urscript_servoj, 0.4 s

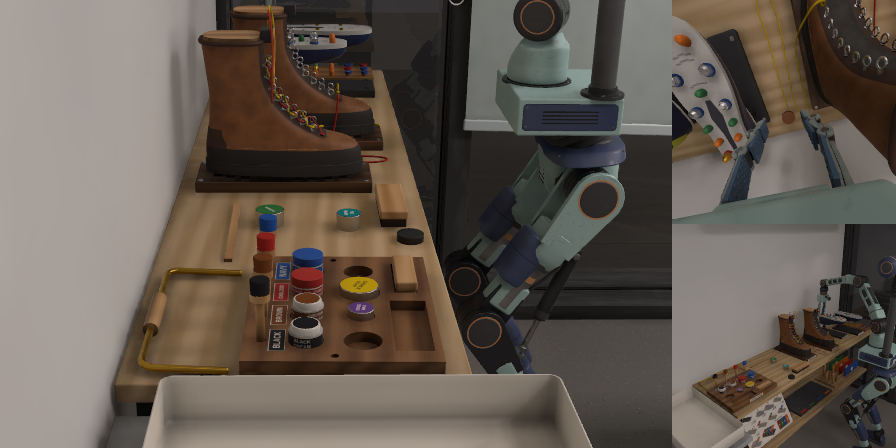R joints 22 36 16 70 -9 70 -6, 626 -128 219, 10 0 -100, 1 100 0, 59. Torso joints 330. Base. Camera 527 2261 687, -2 -93 -37, -100 2 1
servoj([0.3903, 0.6334, 0.2814, 1.2212, -0.1565, 1.2142, -0.1119])
rq_move(147)
set_torso([0.330])
set_base([0.000, 0.000, 0.0000])

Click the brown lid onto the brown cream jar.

servoj([0.3113, 0.8966, 0.2519, 0.9246, -0.1910, 1.2349, -0.0962])
